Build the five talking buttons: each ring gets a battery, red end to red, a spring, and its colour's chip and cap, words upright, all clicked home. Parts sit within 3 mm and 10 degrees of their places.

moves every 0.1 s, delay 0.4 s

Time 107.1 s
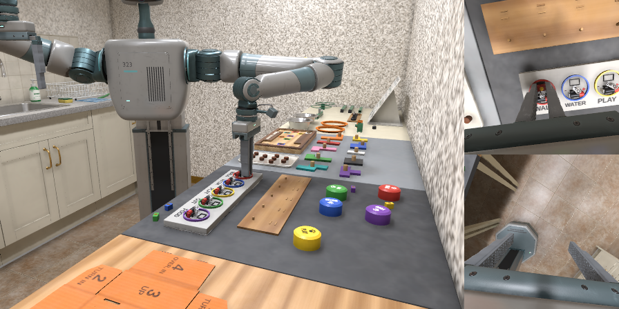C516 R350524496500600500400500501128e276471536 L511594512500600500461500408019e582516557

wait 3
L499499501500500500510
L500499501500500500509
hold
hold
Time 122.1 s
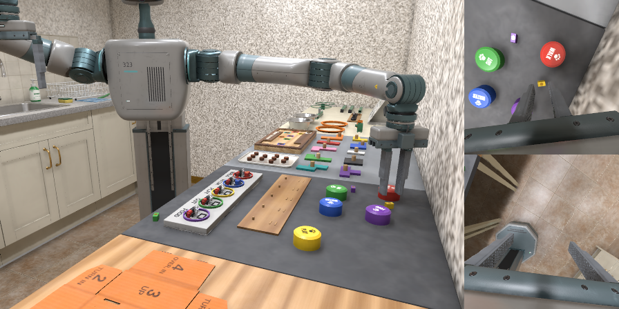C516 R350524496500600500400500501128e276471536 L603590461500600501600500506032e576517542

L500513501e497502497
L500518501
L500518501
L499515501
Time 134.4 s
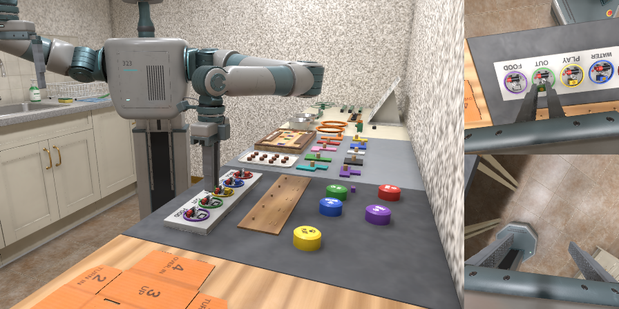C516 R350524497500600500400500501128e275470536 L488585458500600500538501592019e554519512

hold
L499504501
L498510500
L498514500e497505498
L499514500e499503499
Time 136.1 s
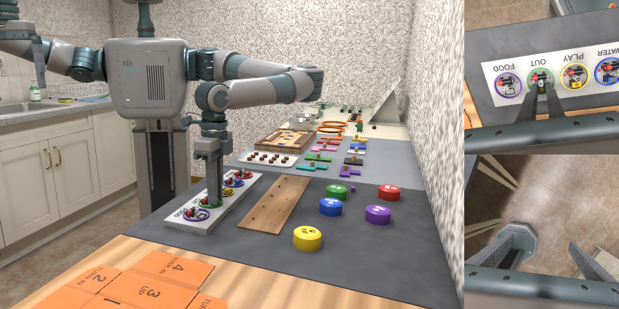C516 R349524497500600500400500501128e276470536 L489594458501600499539500592019e554522512

L500497501
hold
hold
L500497501500499500510
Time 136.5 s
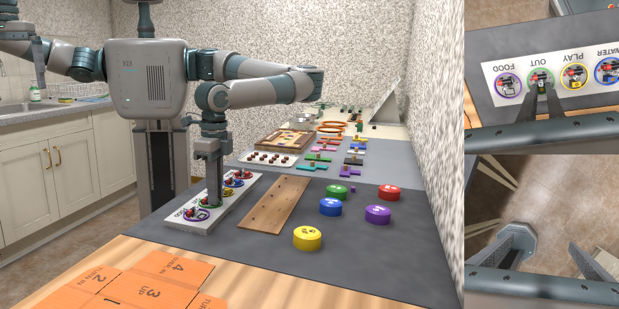C516 R350524496500600500400500501128e276470536 L489594458501600500539500592019e554522512

L500497501500499500509
hold
hold
L500495501
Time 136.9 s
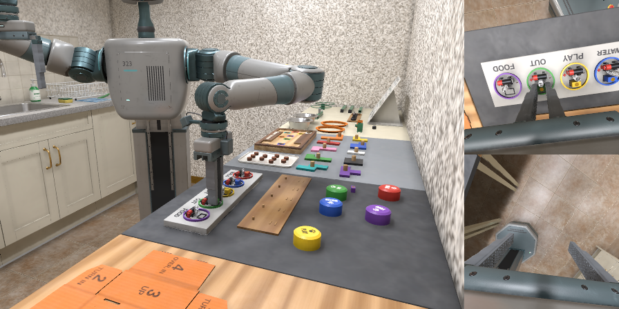C516 R350524496500600500400500501128e276470536 L489594458500600500539500592023e554522512

L500486501500501501500
L507477503500500501504
L521473507
L539475513500498500500
L556480518500497500500
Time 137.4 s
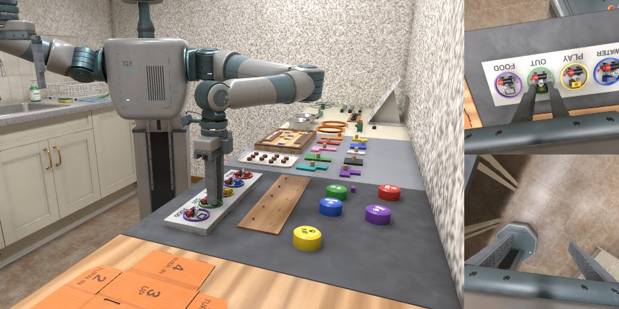C516 R350524496500600500400500501128e276470536 L488592458500600500538500592028e554521512

L566486522500497500500
L571490523500497500500e537490550
L572493524500497500500
L572495524
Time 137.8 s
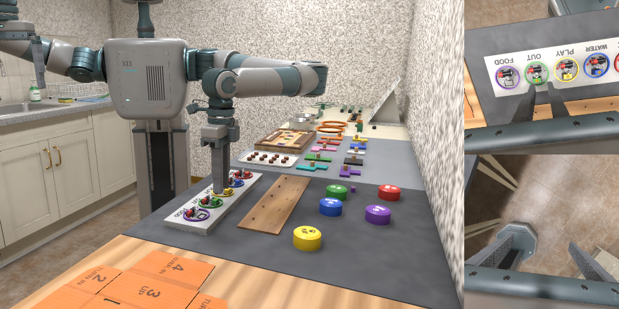C516 R349524496500600500400500501128e276470536 L494585460500600500538500592028e559518516

L571497523500497500500
L571498523500497499500
L571500523500497499500
L572501524500497499500
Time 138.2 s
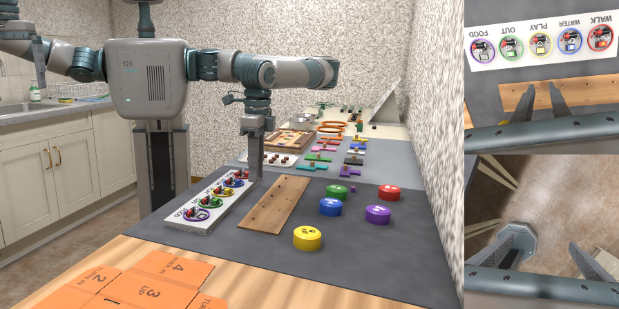C516 R350524497500600500400500501128e276470536 L521581468499600500534501594032e575514539

L572503524500497500500
L572504524500497500500
L569506523500497499500
L565508521500497499500
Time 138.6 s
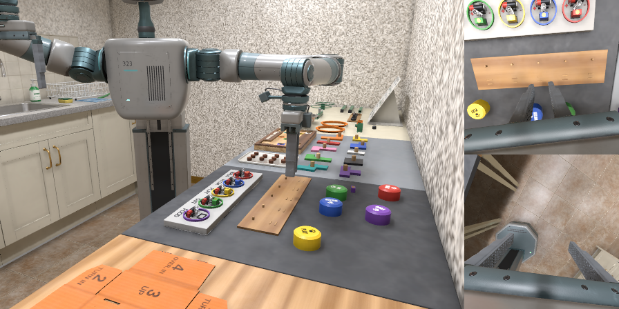C516 R350524496500600500400500501128e276470536 L543580475499600499531501595032e581513552

L557510519
L548512516500498499500
L535513512
L522513508
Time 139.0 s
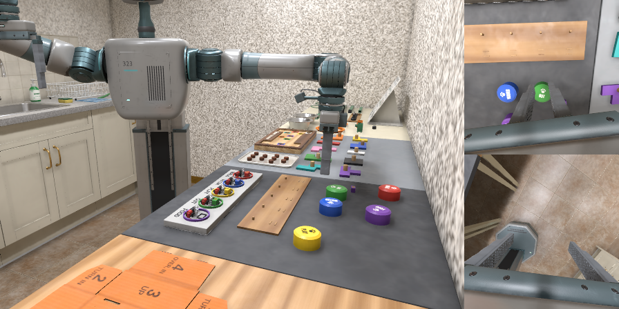C516 R350524497500600500400500501128e276470536 L571583484499600500528501596032e585512570

L511510505
hold
L501501501
hold
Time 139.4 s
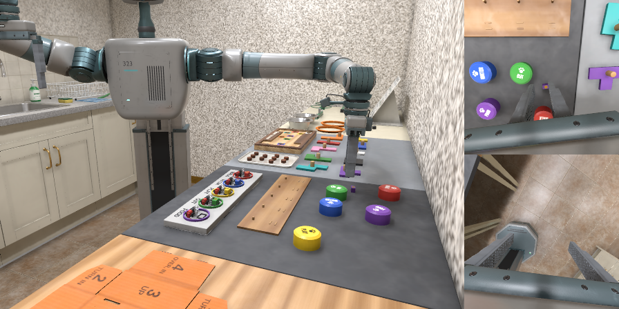C516 R350524496500600500400500501128e276470536 L587587489499600500526500597032e586512575

hold
L499498501
hold
hold
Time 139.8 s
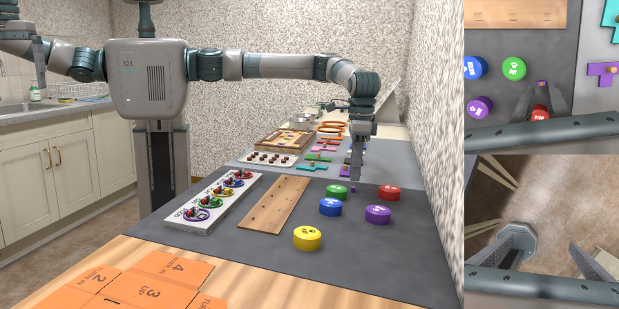C516 R350524496500600500400500501128e276470536 L589590490500600500526500597032e586512575

L498497501
hold
L498498501
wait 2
L499506501500501500500
L499513501
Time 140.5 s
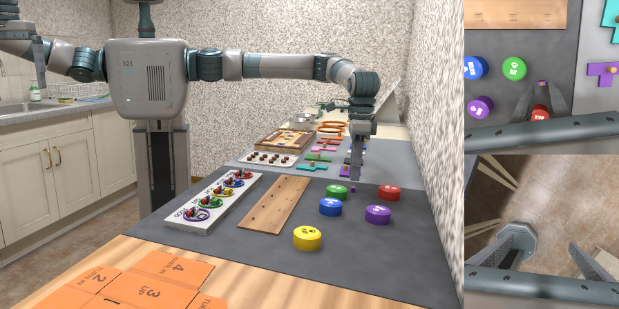C516 R350524496500600500400500501128e276470536 L589589490500600500526500597032e586512575

L499519501
L499519501500501500500
L499515501
L499510501
L499505501
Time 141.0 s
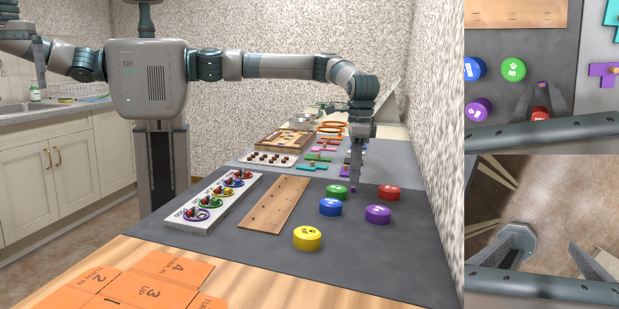C516 R350524496500600500400500501128e276470536 L589593490500600500526500596032e586513575

L499502501
hold
hold
L499499501500500500468
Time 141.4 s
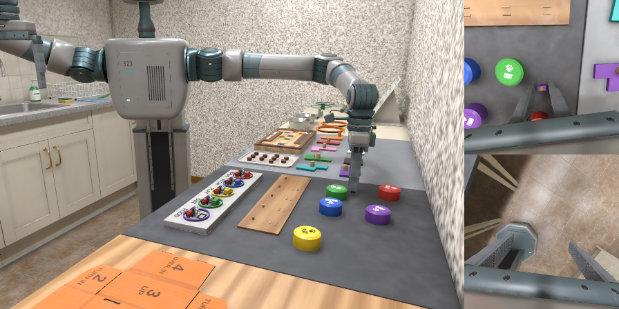C516 R350524496500600500400500501128e276470536 L589598490500600500527500596032e586514574

hold
hold
hold
hold
hold
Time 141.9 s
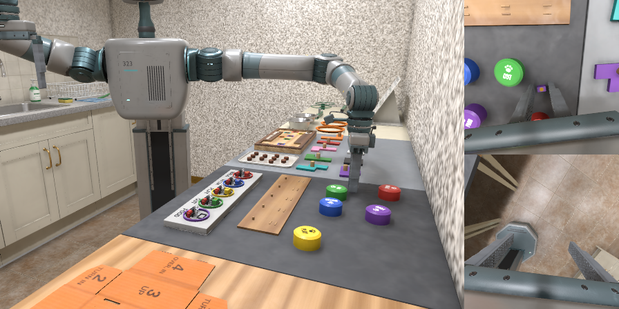C516 R350524496500600500400500501128e276470536 L589598490500600500527500596019e586514574

hold
hold
L500499500
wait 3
L499495501
L498488501
L489476497
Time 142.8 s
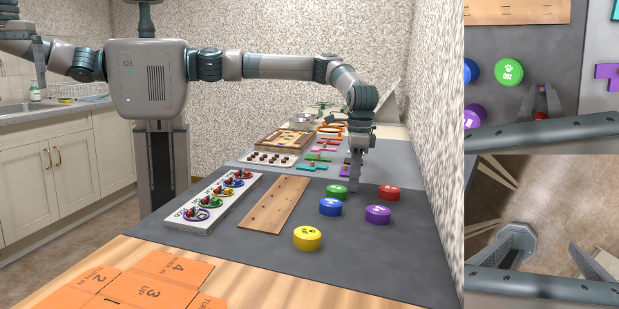C516 R350524496500600500400500501128e276470536 L589598490499600500527500596019e586514574

L477467491500501499500
L459464482500502499500e498497481
L445466476e495498470
L435471471500502500500e493497462
L431477470500503501500
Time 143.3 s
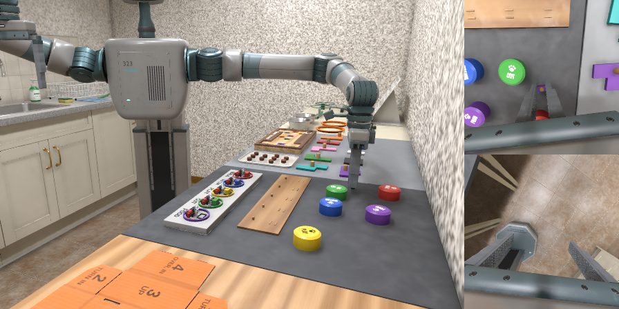C516 R350524497500600500400500501128e276470536 L586592489500600500527500596019e586513574

L429481469500503501500
L428484470
L428487469500502500500
L428489469500502500500
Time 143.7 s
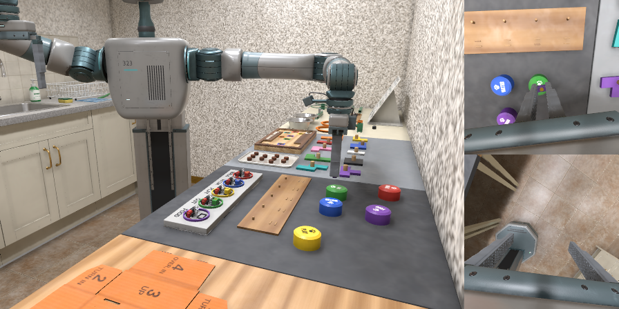C516 R350524496500600500400500501128e276470536 L566582479501600500530500595019e584512563

L428492469500503500500
L427493468500503501500e469499443
L428495468
L428497469500502500500
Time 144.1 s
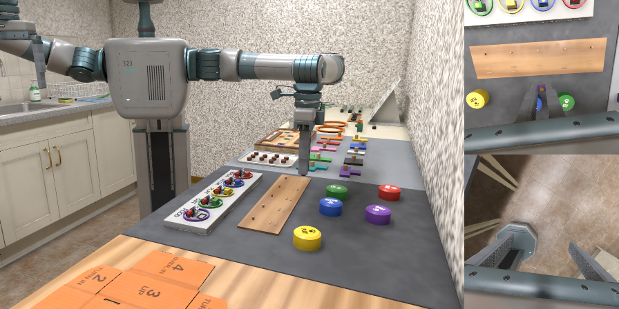C516 R350524496500600500400500501128e276470536 L541577468501600500532500595019e578513545

L428501469499502500500
L429504469499503500500
L432508470
L438511473
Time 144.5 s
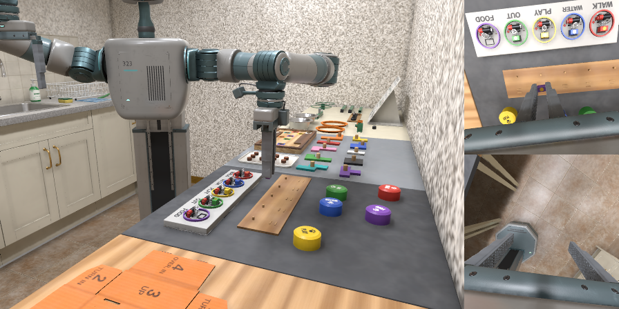C516 R350524496500600500400500501128e276470536 L516576456500600501535499594019e566513525

L448515478499502500500
L460518483
L474519490
L486517495
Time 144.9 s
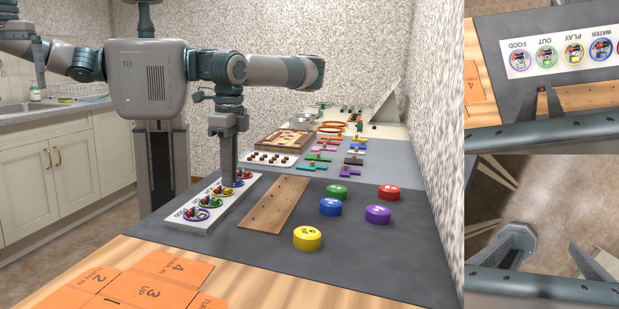C516 R349524496500600500400500501128e276470536 L492578445501600501538499593019e550515507

L495511499
L499504500
hold
hold
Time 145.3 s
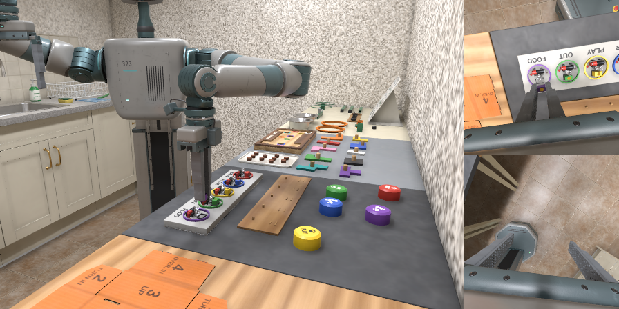C516 R349524496500600500400500501128e276470536 L481585440501600500539500592019e541518501

hold
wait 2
L502499501
hold
hold
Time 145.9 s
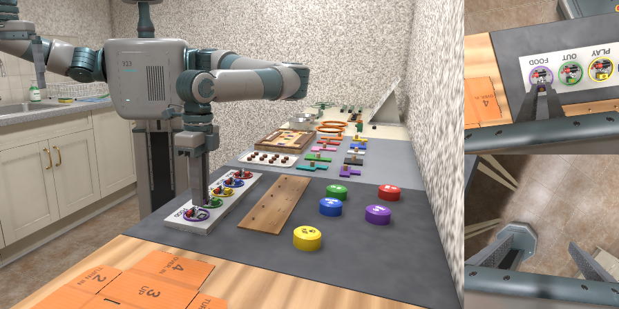C516 R349524496500600500400500501128e275470536 L481586440501600500539500592019e541519501

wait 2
L500505502
L500511502
L500515502
L500514501
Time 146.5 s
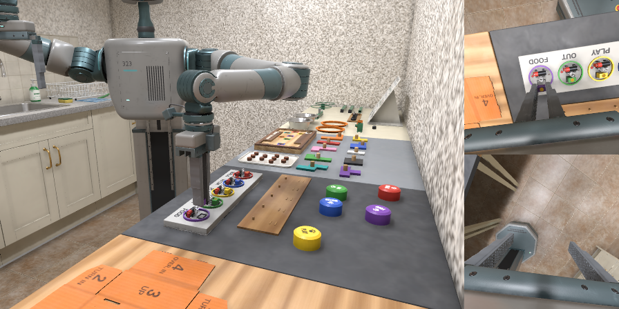C516 R349524496500600500400500501128e276470536 L481586440501600500539500592019e541519501

L500511501
L500509501
L500508501
L500508501
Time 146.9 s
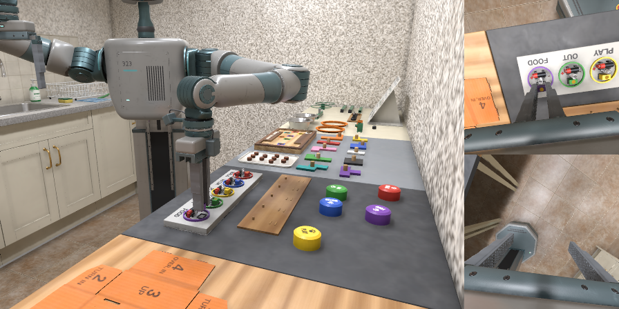C516 R349524496500600500400500501128e276470536 L481591440501600500539500592019e541521501

L500510501
L500513501
L501514501
hold
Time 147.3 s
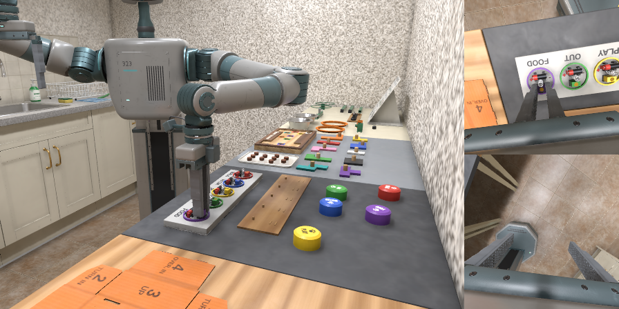C516 R349524497500600500400500501128e276470536 L481593440501600500539500592019e541523501

L501509502
L501505502e500499500
L501502502
L501499502
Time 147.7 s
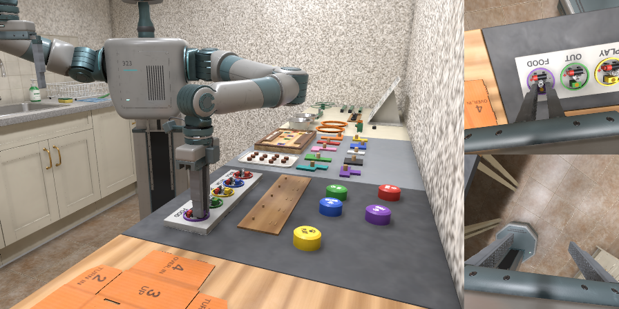C516 R349524497500600500400500501128e276470536 L481594440501600499539501592019e540523501

L501498502
hold
hold
L501498501500500500500
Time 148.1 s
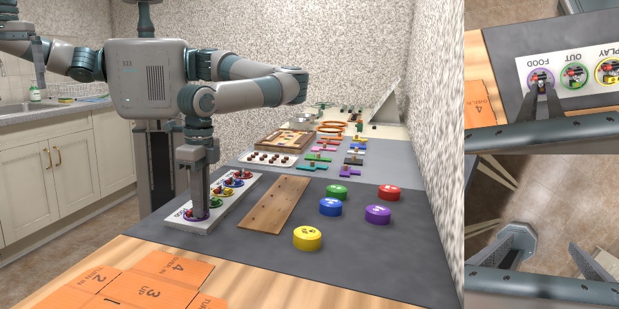C516 R349524496500600500400500501128e276470536 L481594440500600500539500592019e541522501

L501498501500500500510
L501498501500500500509
hold
hold
L500498501
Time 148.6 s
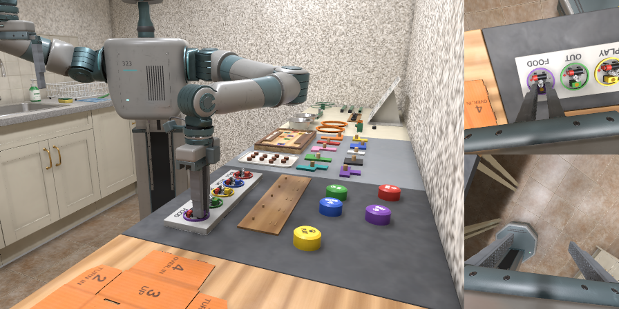C516 R349524496500600500400500501128e275470536 L481594440500600500539500592029e541522501

L500490501
L502481502500502500540
L514474505500511500540
L530474510500522500540
L550478516500533500513
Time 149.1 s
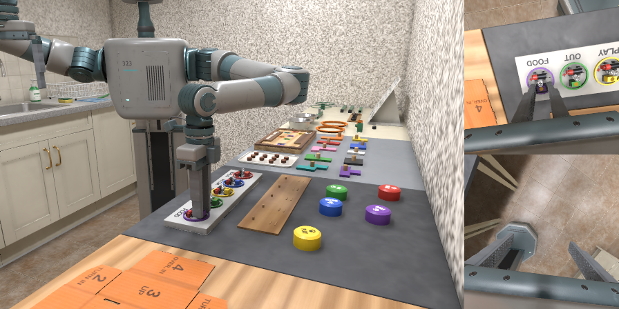C516 R349524496500600500400500501128e275470536 L481593440500600500539500592028e541522501

L564484520501541501500
L572488522500545501500
L574491522500546500500
L574493523500546500500
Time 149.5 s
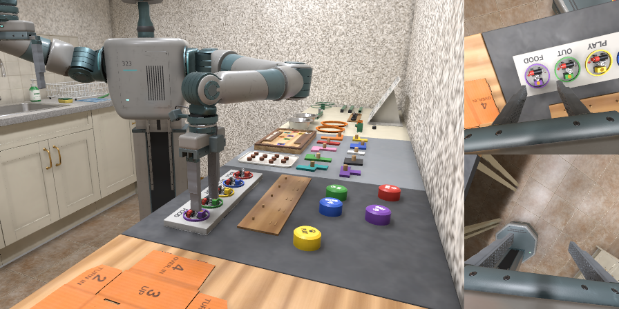C516 R349524496500600500400500501128e275470536 L487585442500600500553500585073e548517506

L574494523500547499500
L574496523500547500500e531492542
L574497522500547499500
L574497522500547500500
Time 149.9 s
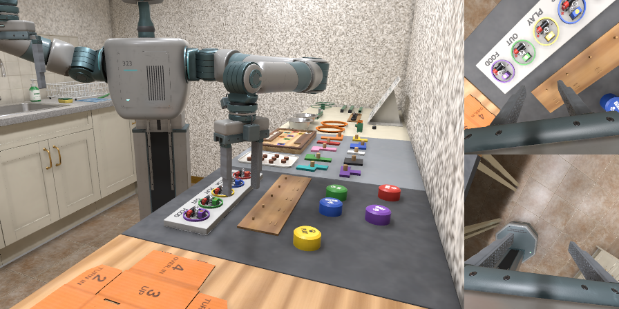C516 R350524497500600500400500501128e275470536 L512581449499600500589501546073e563515521

L573498523500547499500
L573499523500547500500
L573500523500546499500
L573501523500546499500
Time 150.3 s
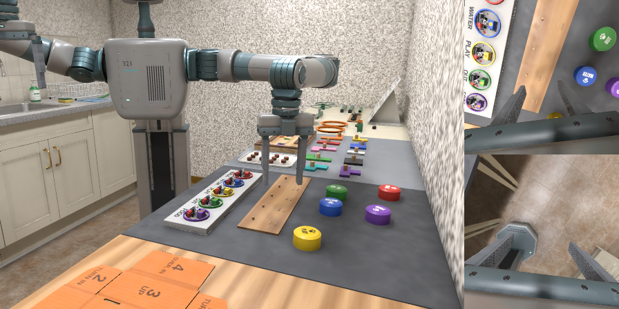C516 R350524496500600500400500501128e275470536 L534580456499600500600501498073e572513533

L573503523500547499500
L574504522500547499500
L573504522500547499500
L569506521500545499500
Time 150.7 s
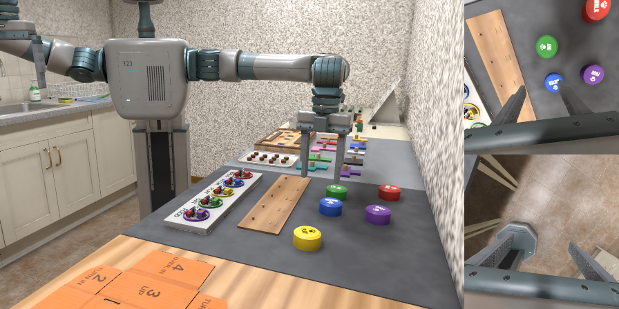C516 R350524496500600500400500501128e276470536 L563580465499600500580500440073e580513550

L564508520500541499500
L554509517500533499500
L544510514500524499500e500500501
L530511510500514499500e499500499
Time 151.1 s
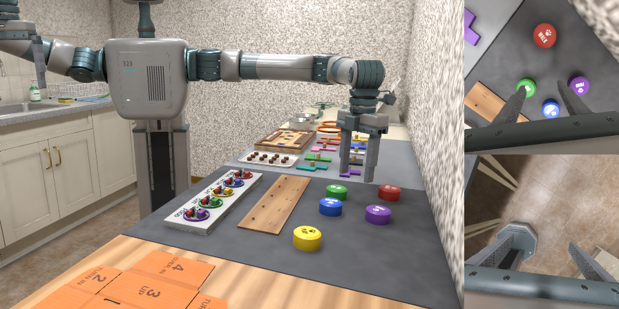C516 R350524496500600500400500501128e276470536 L589582472500600500535500406073e583513558

L518510507
L508507503
hold
hold
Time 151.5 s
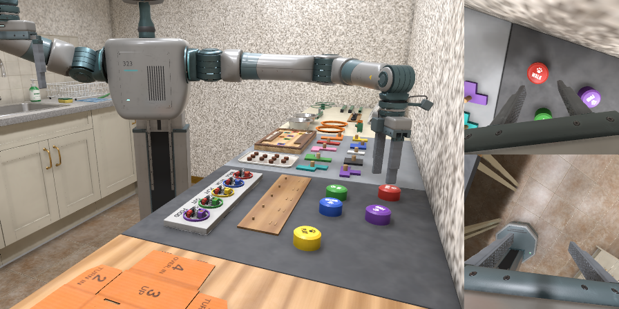C516 R350524496500600500400500501128e276470536 L608586478499600500498500400073e583513559

L499498501
hold
hold
hold
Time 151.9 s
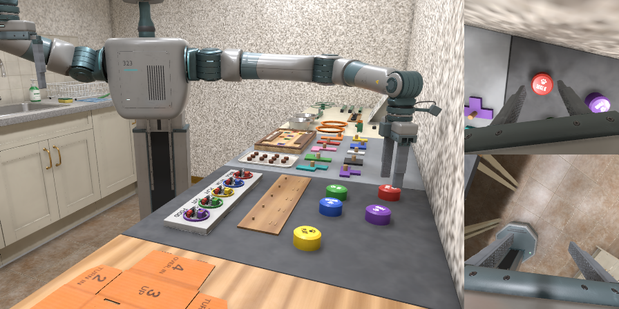C516 R350524496500600500400500501128e275470536 L611589479500600500495500400073e583514559

L498498501
hold
L498498501
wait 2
L498505500
L498512500
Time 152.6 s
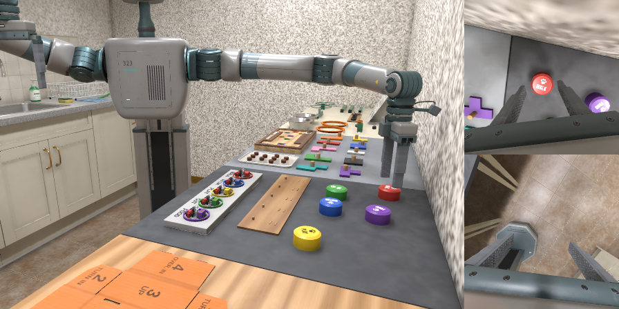C516 R350524496500600500400500501128e276470536 L611588479500600500495500400073e583514559

L498518500
L499517501
L500514501
L500509501
L499505501
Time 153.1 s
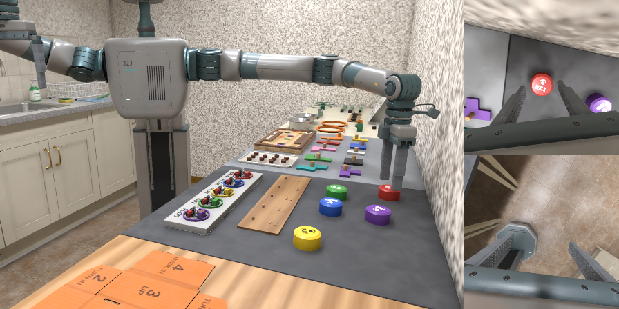C516 R350524496500600500400500501128e276470536 L611592479500600500495500400073e583514559

L499502501
hold
L499499501
L499499501500500500460
